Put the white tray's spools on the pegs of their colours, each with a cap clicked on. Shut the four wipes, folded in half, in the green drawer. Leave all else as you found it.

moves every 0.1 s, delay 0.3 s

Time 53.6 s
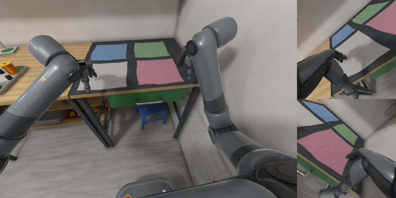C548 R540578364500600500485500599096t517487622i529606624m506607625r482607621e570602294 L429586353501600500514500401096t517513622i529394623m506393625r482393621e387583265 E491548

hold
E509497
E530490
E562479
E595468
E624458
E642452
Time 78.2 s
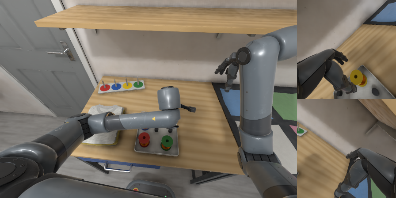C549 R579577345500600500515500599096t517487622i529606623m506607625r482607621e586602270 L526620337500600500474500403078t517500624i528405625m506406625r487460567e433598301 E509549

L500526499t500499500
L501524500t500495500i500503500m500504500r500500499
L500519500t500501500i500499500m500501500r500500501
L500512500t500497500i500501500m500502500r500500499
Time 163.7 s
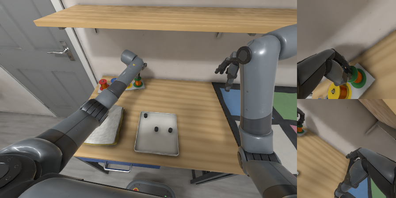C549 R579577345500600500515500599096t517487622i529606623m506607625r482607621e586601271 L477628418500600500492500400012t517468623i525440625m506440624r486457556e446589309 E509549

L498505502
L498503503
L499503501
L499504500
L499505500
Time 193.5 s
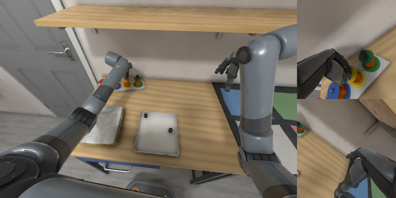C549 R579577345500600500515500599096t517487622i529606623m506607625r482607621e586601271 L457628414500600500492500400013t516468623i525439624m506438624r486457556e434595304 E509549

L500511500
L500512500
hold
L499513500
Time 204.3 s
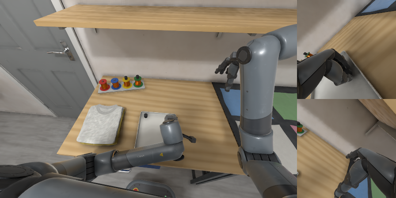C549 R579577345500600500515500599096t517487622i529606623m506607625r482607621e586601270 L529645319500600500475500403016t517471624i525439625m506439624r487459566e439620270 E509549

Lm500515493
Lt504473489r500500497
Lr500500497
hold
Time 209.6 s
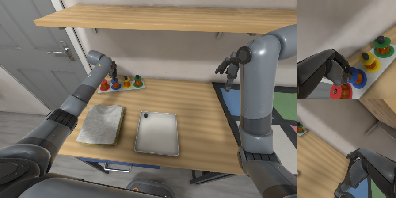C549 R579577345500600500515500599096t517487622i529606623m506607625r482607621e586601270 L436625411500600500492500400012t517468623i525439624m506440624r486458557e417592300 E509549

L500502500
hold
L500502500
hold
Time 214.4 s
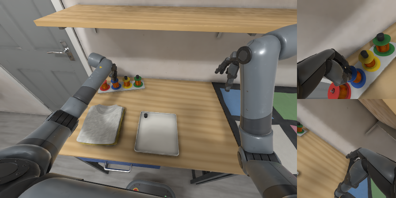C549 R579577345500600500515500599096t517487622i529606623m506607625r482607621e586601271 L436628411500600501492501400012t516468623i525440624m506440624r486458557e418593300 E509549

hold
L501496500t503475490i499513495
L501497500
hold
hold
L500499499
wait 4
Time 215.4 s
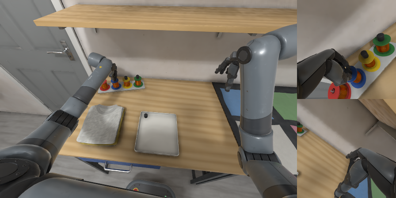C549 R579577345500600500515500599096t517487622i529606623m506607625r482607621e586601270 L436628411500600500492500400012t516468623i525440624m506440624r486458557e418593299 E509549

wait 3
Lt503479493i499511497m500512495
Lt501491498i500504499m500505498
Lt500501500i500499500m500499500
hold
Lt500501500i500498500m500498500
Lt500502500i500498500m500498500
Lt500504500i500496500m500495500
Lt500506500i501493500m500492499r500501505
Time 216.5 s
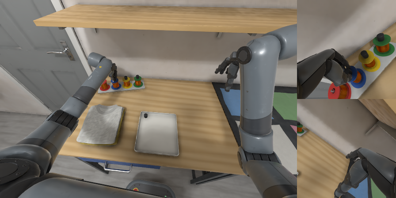C549 R579577345500600500515500599096t517487622i529606623m506607625r482607621e586601270 L436627411500600500492500400017t516471623i525437624m506438625r486458557e418593300 E509549

Li501495500r500502506
L500501500m500497500r500502507
Li500499500r500501505
Lr500500504
hold
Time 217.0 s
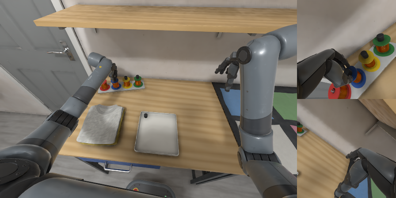C549 R579577345500600500515500599096t517487622i529606623m506607625r482607621e586601270 L436627411500600500492500400029t516476623i526431624m506430624r487459560e418593300 E509549

hold
L500489500t500499500r500500501
L501480499500501500500i500501500m500501500
L505479495500504500500t501497500m500502499
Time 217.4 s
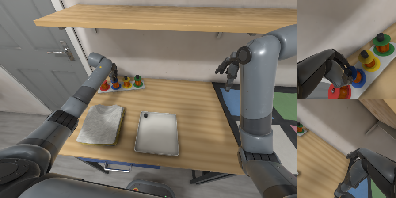C549 R579577345500600500515500599096t517487622i529606623m506607625r482607621e586601270 L436627411500600500492500400030t516477623i526430625m506430625r487460566e418593300 E509549

L510485489499507500500t500499500m500501500
L515493483499510500500
L519499478500513500500
L521502476500515500500
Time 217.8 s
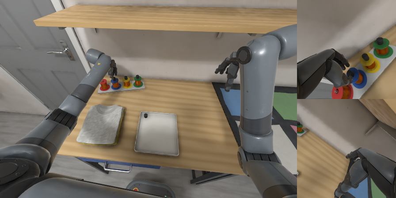C549 R579577345500600500515500599096t517487622i529606623m506607625r482607621e586601270 L437621410500600500489500401028t516476623i526431625m506431625r487460567e417592300 E509549

L521502476499516500500
L521503476499516500500
L521503476500515500500
L522502476500515499500
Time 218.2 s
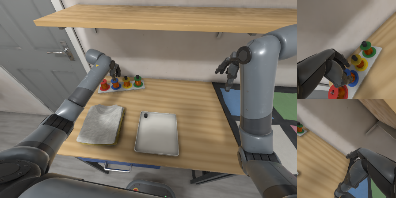C549 R579577345500600500515500599096t517487622i529606623m506607625r482607621e586601270 L444620402499600501472500404027t517475623i526431624m506431625r487460567e414595296 E509549

L522502476499515499500
L521502476499515500500
L521503476499516500500
L521502477499516500500
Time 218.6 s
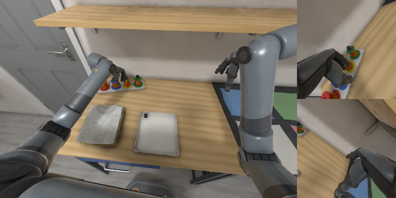C549 R579577345500600500515500599096t517487622i529606623m506607625r482607621e586601270 L454621391499600501451500413027t517475623i526431624m506431625r487460567e411598291 E509549

L522502477499515500500
L522502476500515500500
L522503476500515499500
L521502476499515499500
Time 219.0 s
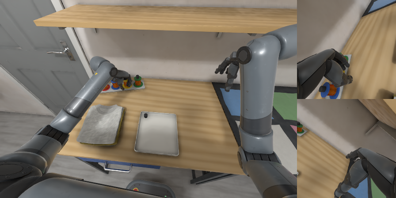C549 R579577345500600500515500599096t517487622i529606623m506607625r482607621e586601270 L463622381499600500432500427027t517475623i526431624m506431625r487460567e410600288 E509549

L521502477499515500500
L521502477500515500500
L521502476500515500500
L521502476499515500500
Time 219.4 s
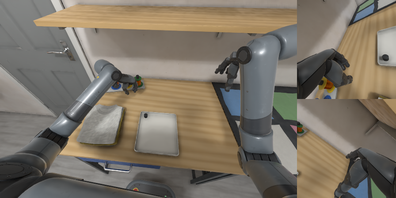C549 R579577345500600500515500599096t517487622i529606623m506607625r482607621e586601270 L472623371500600500418500443027t517475623i526431624m506431625r487460567e409601286 E509549

L520502478499515500500
L517502481499515500500
L514503484500514500500
L516508481500509499500
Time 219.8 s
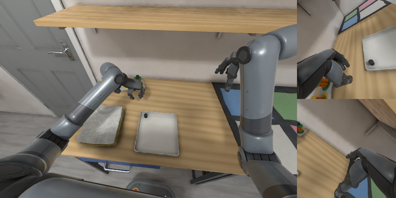C549 R579577345500600500515500599096t517487622i529606623m506607625r482607621e586601270 L481624361500600500407500463027t517475623i526431624m506431625r487460567e410602285 E509549

L518514475500504499500
L516520475
L513524479
L507523488
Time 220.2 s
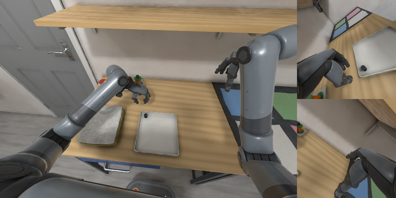C549 R579577345500600500515500599096t517487622i529606623m506607625r482607621e586601270 L489626352500600500402500481027t517475623i526431624m506431625r487460567e411603285 E509549

L502518496
L500510500
hold
hold
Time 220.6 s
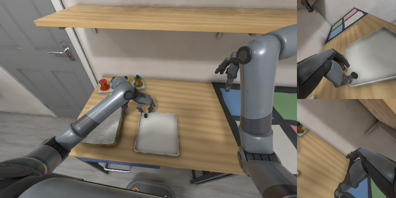C549 R579577345500600500515500599096t517487622i529606623m506607625r482607621e586601271 L494635344500600500402500482027t517475623i526431624m506431625r487460567e411607279 E509549

hold
L500503500
L500506500
L500509500
L501511500500500501500
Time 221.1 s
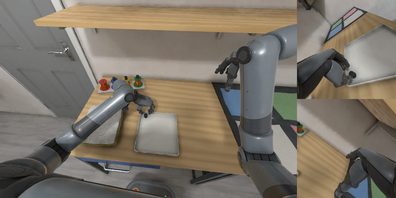C549 R579577345500600500515500599096t517487622i529606623m506607625r482607621e586601270 L494637344500600500402500482027t517475623i526431624m506431625r487460567e411608279 E509549

L501512499
L500512500
L500509500
L500505500
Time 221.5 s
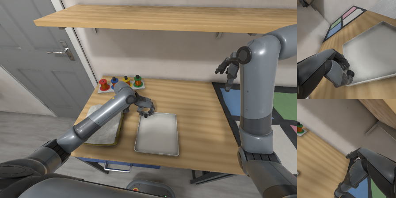C549 R579577345500600500515500599096t517487622i529606623m506607625r482607621e586601270 L494642344499600500402499482027t517475623i526431624m506431625r487460567e412608278 E509549

L500503500
hold
Lm500499500
hold
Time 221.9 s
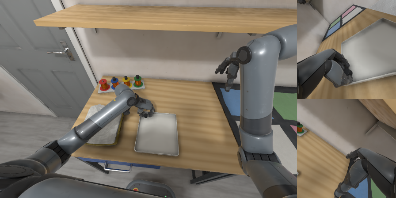C549 R579577345500600500515500599096t517487622i529606623m506607625r482607621e586601270 L494645344499600500402499482027t517475623i526431624m506431625r487460567e412609277 E509549

Lt500499500i500502500m500503500
Lt500493500i499508500m500508500
Lt500496500i500504500m500503500
Lt501492498i500503499m500503498r500500499
Lt502482495i499508498m500507497r500500497
Li499509497m500508497
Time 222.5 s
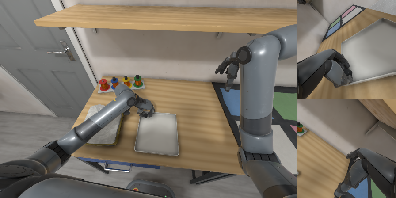C549 R579577345500600500515500599096t517487622i529606623m506607625r482607621e586601270 L494645344500600500402500482023t517474623i525434625m506434625r487460567e412609277 E509549

Lt501484495i499510497m500509497r500500497
Lt501483495i499511497r500500497
Lt502482494i499511497m500509497r500500497
Lr500500497
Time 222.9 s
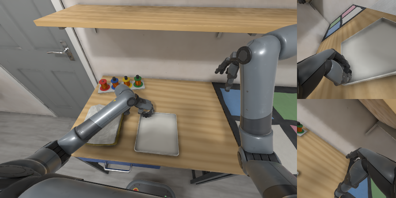C549 R579577345500600500515500599096t517487622i529606623m506607625r482607621e586601270 L494645344499600500402499482014t517467622i525437624m506437624r487460564e412609277 E509549

Lr500500497
hold
Lm500509496r500499497
L500498500
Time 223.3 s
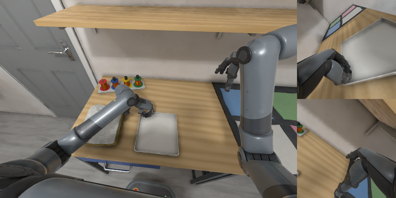C549 R579577345500600500515500599096t517487622i529606623m506607625r482607621e586601270 L494645344499600500402499482013t517467623i525437625m506438624r487460561e412609277 E509549

L500491500
L499481501r500499499
L498471506
L495465513
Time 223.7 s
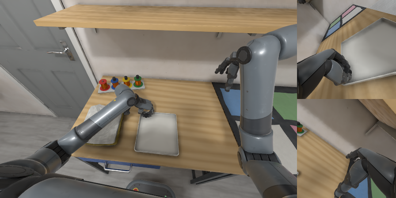C549 R579577345500600500515500599096t517487622i529606623m506607625r482607621e586601270 L494645344499600500402499482013t517467623i525437625m506438624r487459558e412609277 E509549

L492468523
L489474532
L485479535
L482482533t502481493i499511496m500510496r500499500
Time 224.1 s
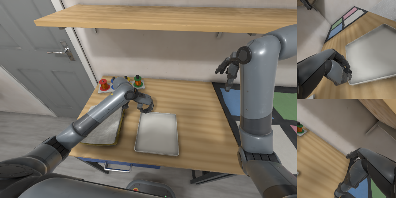C549 R579577345500600500515500599096t517487622i529606623m506607625r482607621e586601270 L493634347499600500402499482013t517467623i525437625m506438624r487458557e412606281 E509549

L482488526500496500500t502478491i499513495m500511495
L482494518500491500500t503475490i499514495m500512495
L479497515500487500500t503477491i499513495
L476498515500485500500t502483494i499510496m500509496
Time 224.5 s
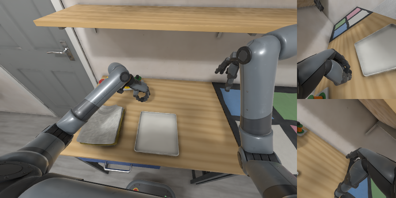C549 R579577345500600500515500599096t517487622i529606623m506607625r482607621e586601270 L487624360500600500402500482013t517467623i525437624m506438624r486458557e413600290 E509549

L473499517501485500500e494502493
L471500518501485500500i499510497
L470499519500484500500
L470498518500484500500
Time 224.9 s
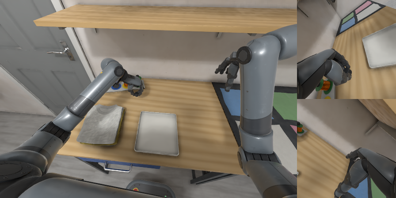C549 R579577345500600500515500599096t517487622i529606623m506607625r482607621e586601270 L478622368500600499406500466013t517467623i525438624m506438624r486457557e411598290 E509549

L471498518500485500500
L471499518500485500500
L471499519501485500500
L470499519501485501500
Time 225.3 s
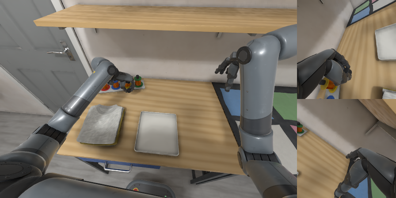C549 R579577345500600500515500599096t517487622i529606623m506607625r482607621e586601270 L465622376500600499416500445013t517467623i525437624m506438624r486457557e408598288 E509549

L471498518500485501500
L471498518500485500500
L471498519501485500500
L470499519501484500500
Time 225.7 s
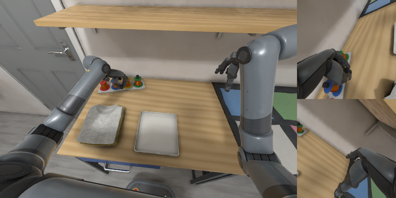C549 R579577345500600500515500599096t517487622i529606623m506607625r482607621e586601270 L453622384500600500431500428013t517467623i525437624m506438624r486457557e406597288 E509549

L471499518500484500500t502481493i499511496
L471498518500485500500t502478492i499513496m500511496
L470498519500485500500t503475490i499514495m500512495
L470499518501485501500t502478492i499513496m500511495
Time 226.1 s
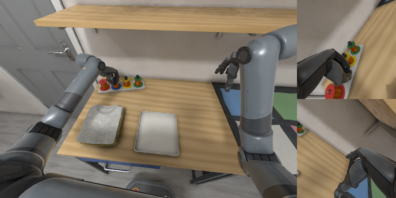C549 R579577345500600500515500599096t517487622i529606623m506607625r482607621e586601270 L440621392500600500449500414013t517467623i525437624m506438624r486457557e406595289 E509549

L471498518501485501500t502481493i499511496m500510495
L472498518500485500500t502478492i499512496m500511495
L475499517500486500500t503475490i499514495m500512494
L479501513501488501500t503474489m500513494
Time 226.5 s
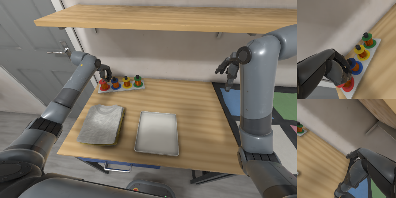C549 R579577345500600500515500599096t517487622i529606623m506607625r482607621e586601270 L427621400500600499469500405012t516467623i525438624m506438624r486457557e406593292 E509549

L488507508501493501500
L495512503t503477491i499513495m500511495
L499509501t502480493i499512496m500510496
Lt502483494i499510496m500509496
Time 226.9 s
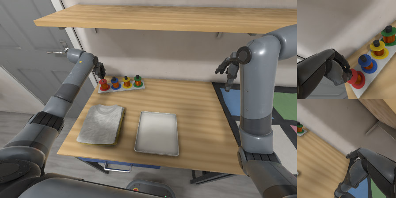C549 R579577345500600500515500599096t517487622i529606623m506607625r482607621e586601270 L416620407500600500489500401012t516467623i525438624m506438624r486457557e408590296 E509549

hold
hold
L500501499
L499502499
